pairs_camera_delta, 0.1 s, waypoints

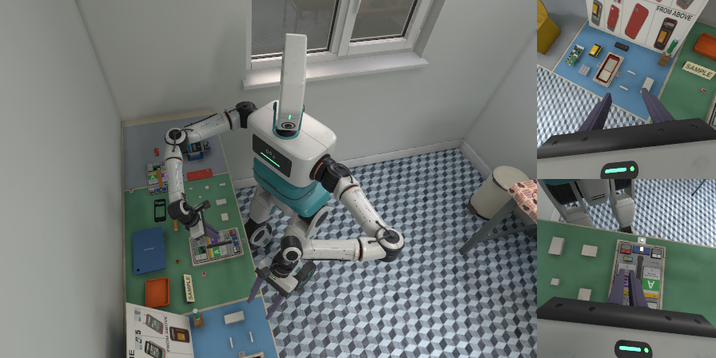R -220 235 1423, 41 48 78, 27 75 -60, 10. L -27 424 1126, -37 83 41, -76 -52 38, 70. Base. Camera 2122, 5 -63 -77

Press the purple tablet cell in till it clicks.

R: position x=+0 y=+6 z=+8 | L: position x=+0 y=-1 z=+0 | base forward=+0 left=+0 turn_left=+0.0
